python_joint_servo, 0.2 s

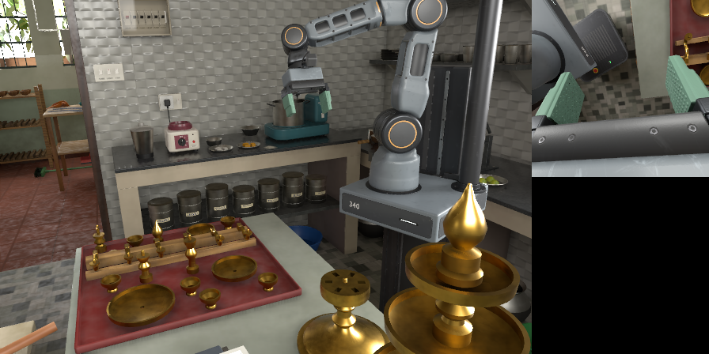R joints 43 -15 122 23 84 -117, 296 -120 363, 15 39 -91, 94 -35 0, 94. Torso joints 569. Base. Camera 1103 611 528, -63 -71 -31, -74 67 -3
arm.servo_j([0.751, -0.270, 2.127, 0.401, 1.471, -2.046])
arm.gripper.move(0.094)
torso.move(0.569)
base.move(0.000, 0.000, 0.000)

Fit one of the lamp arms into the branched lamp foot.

arm.servo_j([0.751, -0.271, 2.128, 0.401, 1.471, -2.046])
base.move(0.007, 0.000, -0.077)
